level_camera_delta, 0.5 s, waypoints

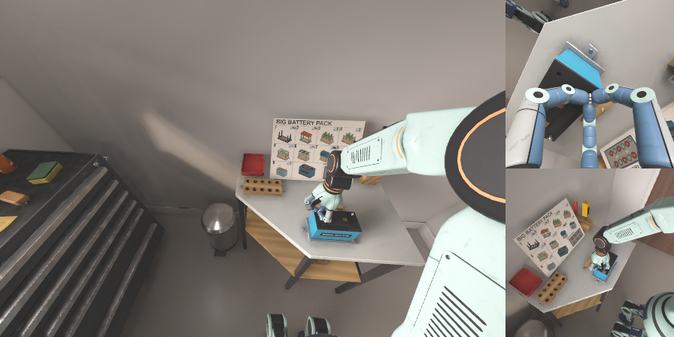R 247 575 325, -1 100 0, -7 0 100, 6, tips 0 -10 132, 10 5 133, -10 5 132. Base. Camera 682, 0 72 69, 100 0 0

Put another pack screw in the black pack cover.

R500505500500500500496t500501499i498499499m501499499
